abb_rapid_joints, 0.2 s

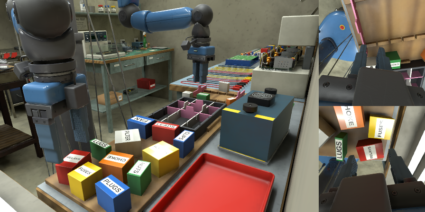R joints 26 -6 99 0 -93 -40, 366 -355 82, 0 0 -100, 24 -97 0, 64. L joints -1 -8 102 0 -94 67, 386 212 87, 0 0 -100, 91 -40 0, 22. Torso joints 845. Base. Camera 699 -567 281, -51 79 -34, 85 53 -3
T_ROB_R: MoveAbsJ [26.1,-6.2,99.4,0.1,-93.1,-40.2], vmax, fine, tool0;
T_ROB_R: g_MoveTo 64.0;
T_ROB_L: MoveAbsJ [-0.6,-8.1,102.2,0.1,-93.8,66.7], vmax, fine, tool0;
T_ROB_L: g_MoveTo 22.2;
Set_torso [845.0];
Set_base [0.0,0.0,0.0];

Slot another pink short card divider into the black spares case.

T_ROB_L: MoveAbsJ [5.3,-9.9,103.5,0.1,-93.3,75.4], vmax, fine, tool0;
Set_base [-0.1,-0.1,0.0];
